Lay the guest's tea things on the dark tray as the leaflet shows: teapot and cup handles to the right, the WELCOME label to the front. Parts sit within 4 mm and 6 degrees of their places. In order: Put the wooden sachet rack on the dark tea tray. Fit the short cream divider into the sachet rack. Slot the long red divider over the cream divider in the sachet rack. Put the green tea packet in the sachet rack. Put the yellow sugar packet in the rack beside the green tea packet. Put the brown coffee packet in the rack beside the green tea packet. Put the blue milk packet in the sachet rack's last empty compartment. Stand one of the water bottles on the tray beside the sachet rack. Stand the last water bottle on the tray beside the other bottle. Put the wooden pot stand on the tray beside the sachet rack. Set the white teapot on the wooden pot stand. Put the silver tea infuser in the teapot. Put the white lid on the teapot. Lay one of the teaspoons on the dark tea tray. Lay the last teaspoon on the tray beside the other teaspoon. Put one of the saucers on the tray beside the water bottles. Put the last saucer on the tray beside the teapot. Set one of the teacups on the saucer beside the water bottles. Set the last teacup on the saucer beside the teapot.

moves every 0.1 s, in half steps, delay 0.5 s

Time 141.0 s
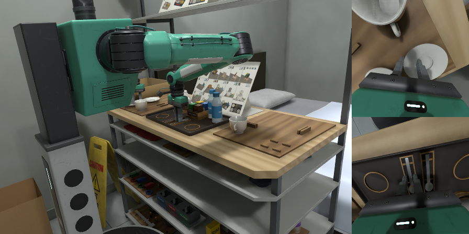C517 R496599553497600499442499581016e556511489 L429598654499600499401500516035e344514631

R577470433500488500500 L549466434500484500500
R577474433500488500500e517474400 L550476432500484500500
R577476433499488499500 L552482431499482499500
R577478433499488499500 L553484429500482500500
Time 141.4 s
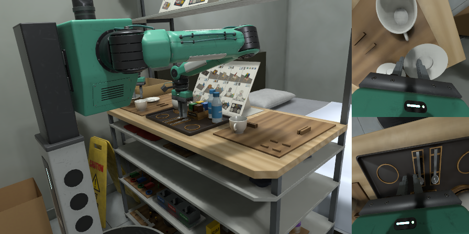C517 R504591547498600499438499579016e561505479 L434586649499600500401499511035e344512631

R577480430499488499500 L553488429500482500500
R580480430500488500500 L555490428500482500500
R579482431500488500500e489490410 L555494428500482500500
R579486431500488497500e485492417 L553496429500482500500
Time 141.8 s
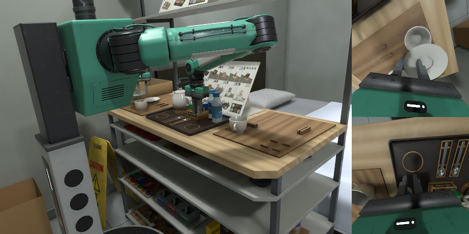C517 R521585532498600500431499573016e566499456 L445579635499600501400499499035e352514634

R579488434500488497500e482498420 L552498428499482499500e578516508
R577490433500488500500e481502424 L552500428499482499500e584512505
R579492431499488499500e480506431 L553502429500482500500
R575496433499488499500e478506436 L553504429500482500500
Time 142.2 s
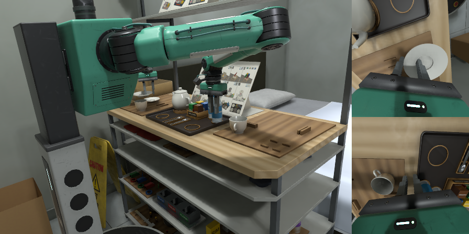C517 R538581518498600500425499566016e566497434 L456577619500600500401500484035e366518638

R569498439500488500500e480506451 L552506431500482500500
R558500450501490499500e483504462 L549508431500484500500
R544500462500494497500e489504476 L550508432499484499500
R522500480499496499500 L550512432499482499500
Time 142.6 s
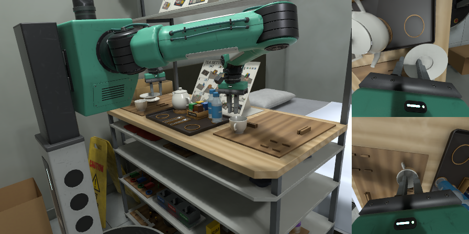C517 R556578504499600500419499558016e562496414 L468577604500600500404500471035e383521640

L550512432500482500500
R497498500 L549514431500482500500
L549514431499482499500
L550516432499482499500
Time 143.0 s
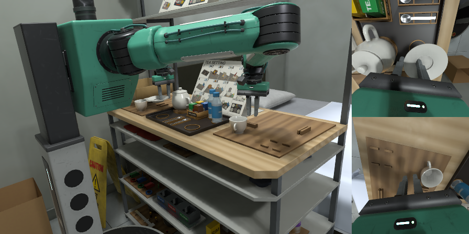C517 R572578490499600500414499551016e557497402 L480578589499600501409500458035e402526638

L550518432499482499500
L549520434500482500500
L548522435500484500500
L546522434499484499500
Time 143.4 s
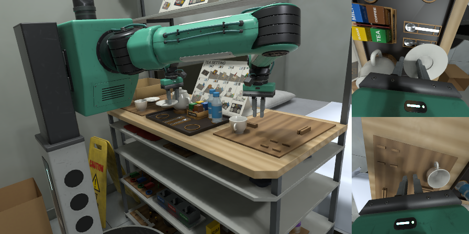C517 R575578488499600500413499549016e557498400 L492581574499600501416500446035e421531632

L548524435500482497500
L542524441501484499500
L534526450500488500500
L520526470499492499500
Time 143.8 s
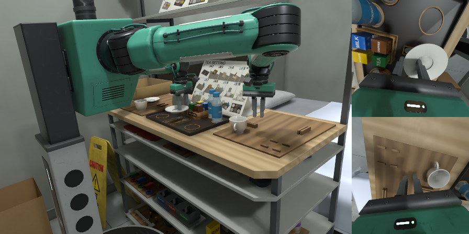C517 R575578488499600500413500549016e557498400 L504586559499600500425499434035e437536622

L508524488
L500514497
hold
L497498500
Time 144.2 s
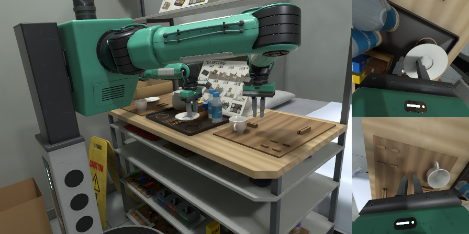C517 R575578488499600500413500549016e557497400 L515592545499600501434500425035e450541611

hold
hold
hold
R496498502 L496498502
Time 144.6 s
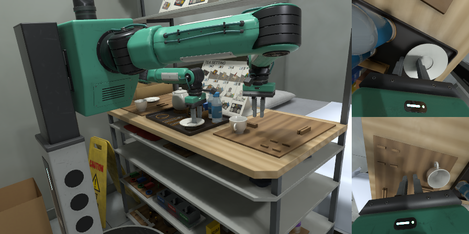C517 R575578488499600500413500550016e557497400 L518597540500600500436500423035e453543606

R494496503 L494498503
L494498503
hold
L497498500
R497498500
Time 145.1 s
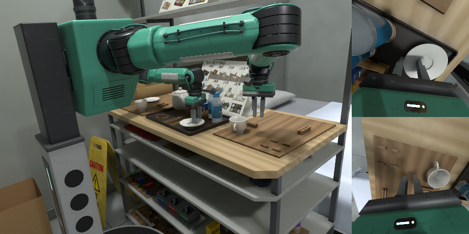C517 R575578488499600500413500550016e557497400 L518597540500600500436500423035e453544606

hold
L499500499500498503500
L499504499
L499508501
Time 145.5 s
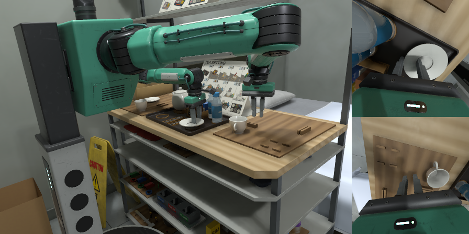C517 R574578488499600500413500550016e557497400 L518597541500600500436500423035e452544607

L499508501
L497508500
L497506500
hold
L497502500500500500511
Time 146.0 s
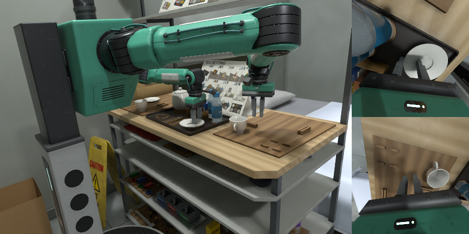C517 R574578488499600500413500550016e557497401 L518598541499600500437499422035e453544606

hold
hold
L497500500
L497494500
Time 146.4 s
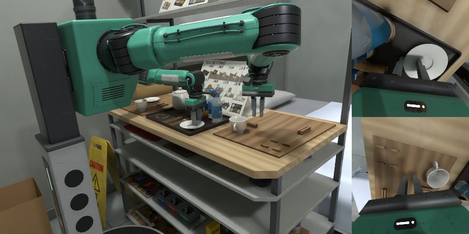C517 R574578488499600500413500550016e557497401 L518600541499600500437499423035e453545606

L497476500
L492460506500498500500
L477458522500494500500
L459466538500492500506
L439472555500488500500
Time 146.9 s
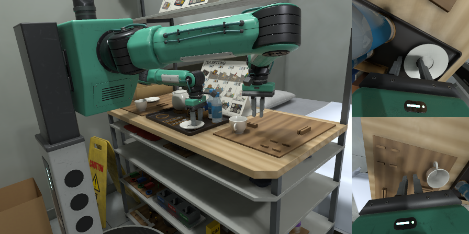C517 R574578488499600500413500549016e557497401 L518600541498600500437499423046e453545606

L428480567500486500500
L424484571500486500500
L424486571500484500500
L427488571501484501500
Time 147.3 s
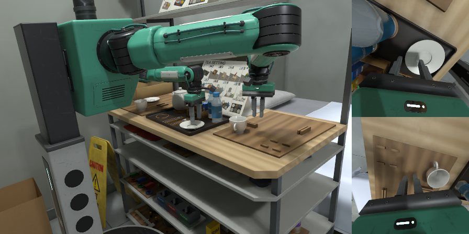C517 R574578488499600500413499550016e557497401 L516594543498600500438499421046e451542609

L428492573501484501500
L430492577500484500500
L432492581500484500500
L436494582500484500500
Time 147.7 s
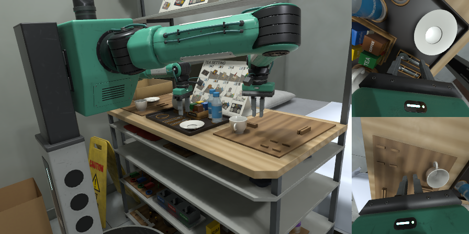C517 R574578488499600500413500549016e557497401 L502589556499600500446499416052e436540621

L440494584500484500500
L444494588500484500500
L447496588500484500500
L450498591500484500500
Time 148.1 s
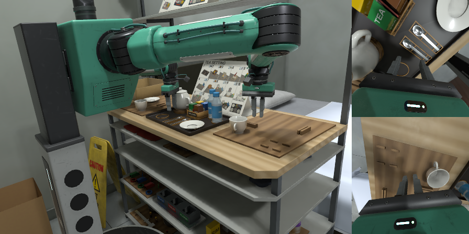C517 R574578488499600500413499550016e557497400 L486587573499600500457500410052e415537632

L453498593501484501500
L459500593501484501500
L463500594500484500500
L466500597500484500500
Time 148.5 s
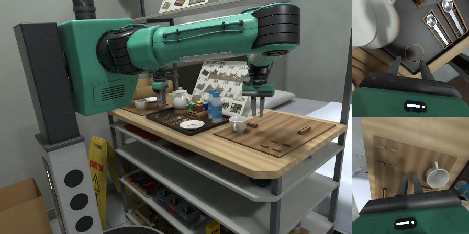C517 R574578488499600500413500550016e557497400 L473586591499600500469500405052e393532637

L469500597501482499500
L472502597501482499500
L474502597500484500500
L479504598500484500500
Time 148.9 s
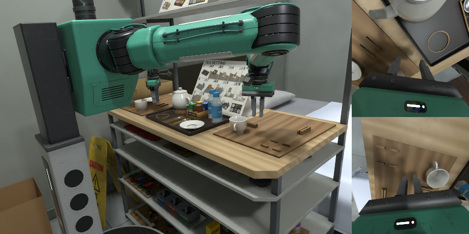C517 R574578488499600500413500550016e557497400 L464586612499600500481500402052e375527638

L480504597503484500500
L481506590503486500500
L484508578500488500500
L487514554500492500500
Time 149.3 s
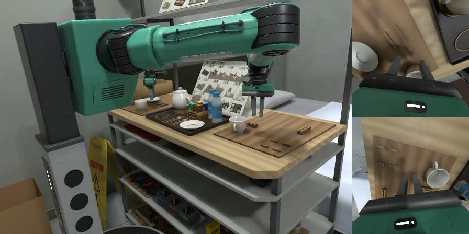C517 R574578488499600500413500550016e557497400 L457586633500600500494500400052e364524636

L492516531501496499500
L496508513503498500500
hold
hold
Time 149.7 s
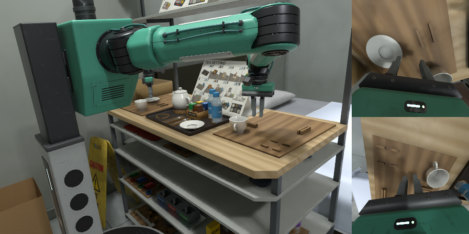C517 R574578488499600500413500550016e557497400 L453588655499600500506500400052e362523636

hold
hold
hold
L500498497
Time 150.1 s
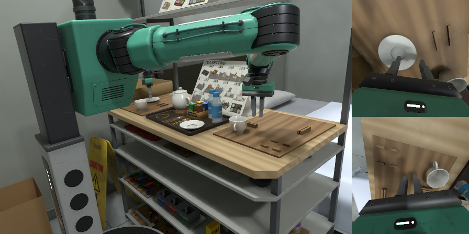C517 R574578488499600500413500549016e557497400 L451591663499600499510499401052e363523636

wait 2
L499520499e507502501
L499542499
L499542499
L499530499
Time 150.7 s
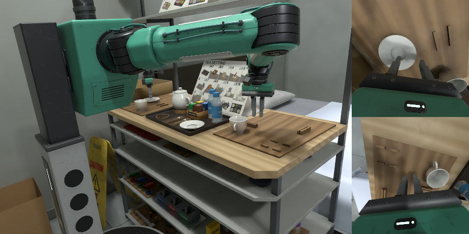C517 R574578488499600500413500550016e557497400 L451591663499600500510500400052e363523636

L499516499
hold
hold
L500498497500500500460
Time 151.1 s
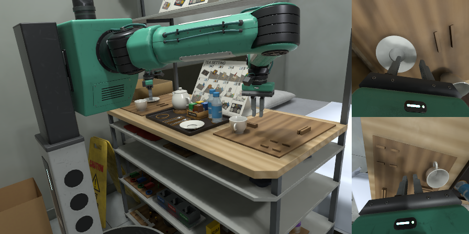C517 R574578488499600500413500550016e557497400 L451595663499600500510500400052e364524636

L499498499500498500460
L499498499500500500460
L499498499500500500490
R496498502500500500540 L500494497500500500490
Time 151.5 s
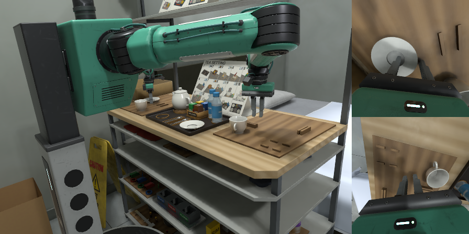C517 R574578488499600500413500549016e557497400 L451600663499600500510500400052e364526636

R486490517500500500540 L500482494499500499490
R473484535500500500540 L502466486
R460486551501500499540 L508458469
R454492561501500499530 L514456447501498501500
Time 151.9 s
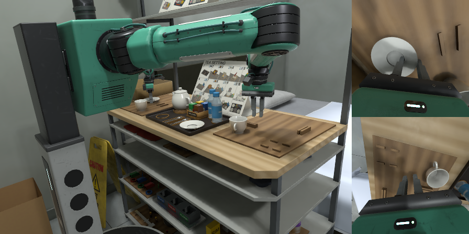C517 R574578488499600500413500550016e557497400 L451600663499600500510500401035e364526636

R454502561500500500500e523490566 L518456432501496501500
R458512554 L522460424500496500500
R470520538 L523466420500494500500
R482524522 L523470417500494500500
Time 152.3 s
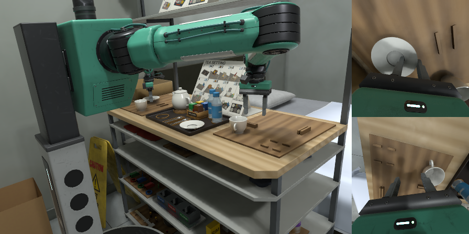C517 R571577492499600500413500550066e558497404 L452596662500600499510499401035e364525636

R490516507 L523474414500492500500
L523478414500490500500e533502506
L523484414500490500500
L526490414499490499500
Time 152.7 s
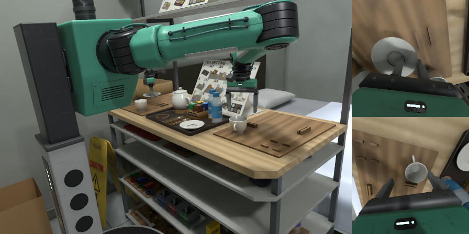C517 R562577505500600500413500550096e563495416 L456587648499600500513500401035e364523636

L524496413497490500500
L523502414500490500500
L523508414500490500500
L523510414500490500500
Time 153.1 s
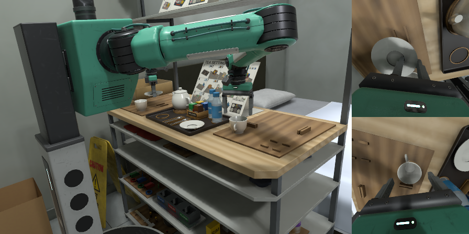C517 R559581508500600500413500550096e564497420 L461582630499600501519501402035e368524637

L525516416500492500500
L525522416500492500500
L522526419500494500500
L522530422500496500500e562534484
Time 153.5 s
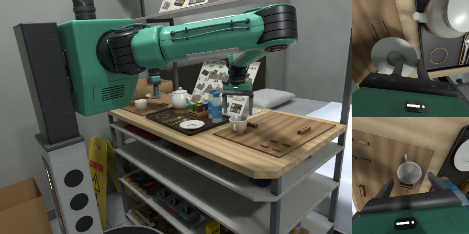C517 R559581508500600500413500550096e564497420 L467581611500600500527500404035e378528638

L519534430e558530483
L515536443500498500500
L507534463
L502530483
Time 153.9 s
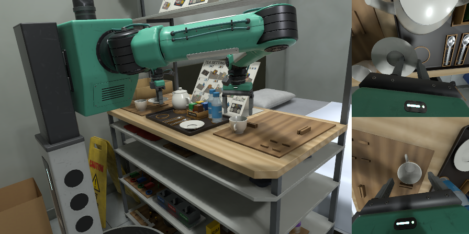C517 R560581508500600500413500550096e564497420 L472585593500600500533500406035e391534637

L500516497
L497504500
hold
hold
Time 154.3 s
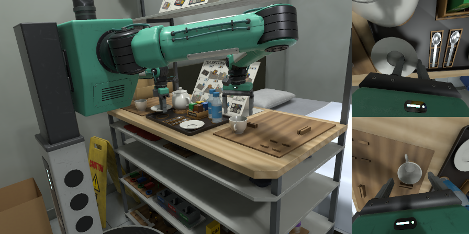C517 R560581508500600500413500550096e564497420 L477593578499600500536501407035e403542633

hold
hold
R499520499500498500500 L497504500
R500540497500496500500 L497508500
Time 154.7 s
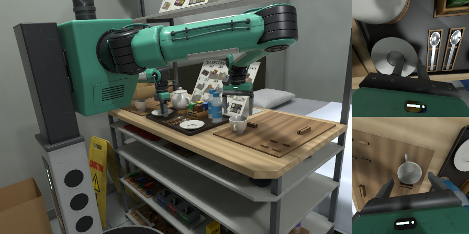C517 R560581508500600500413500550096e564497420 L477597576499600500536500407035e404544632

R500542497 L497510500
R500530497 L499510499
R497514497
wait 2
R499498499500500500460 L497500500500500500511
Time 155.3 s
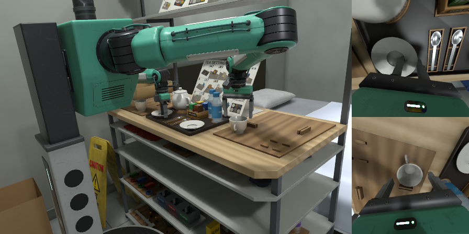C517 R560585508499600500412500548096e564499421 L477599576499600500536500407035e403545631

R499498499500500500460
R497498500500500500460
R497498500500500500490
R497496500500498500490 L497496500
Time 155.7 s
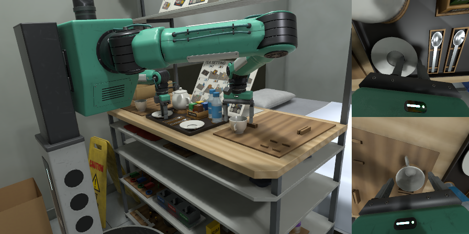C517 R560589508500600500412500548096e564500421 L477600576499600500536500407035e403545631

R496486502500494500490 L497480500
R490476505500488500500e502482504 L496460502500498500500
R476472511500478500500 L488454513500488500500
R461474518501470499500 L475456529500476500500
R450476524499466499500 L459458549500468500500
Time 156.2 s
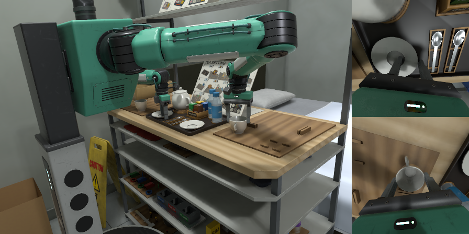C517 R560589508499600500412500548074e564501421 L477600576499600500536501407046e403545631

R444476530500466500500 L448456564500464500540
R440480531500466500500 L438460574500464500540
R439482530500466500500 L436464577500464500540
R437486529500466500500e504488551 L434468578500464500500
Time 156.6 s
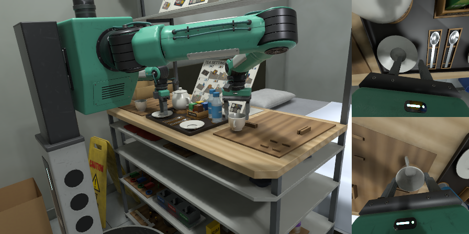C517 R558586509499600500408499539074e564498422 L476593577499600500539501408046e402542632

R436490530500468500500e504488554 L436474580500464500500
R437492531500466500500e503494558 L436480580500464500500
R437494531500466500500e502494562 L437484578500464500500
R437502529500466500500 L441492571500464500500
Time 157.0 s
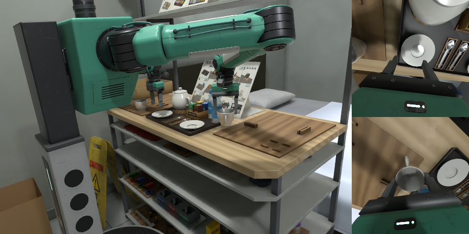C517 R546581515500600500401500514074e566496429 L466584590499600500562501421078e386535636

R440504529500466500500 L448498564501464501500
R444506527501468501500 L462510546501468501500
R448508525501468501500 L477516528500476500500
R454512520500466500500 L490510510500488500500
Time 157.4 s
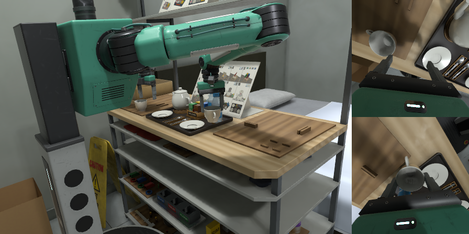C517 R533579522500600500401500488074e566494441 L452579608500600500581500441097e363526636

R464514515500468500500
R479518508500478500500
R492522500500490500500e496508518
R497514497 L500498497
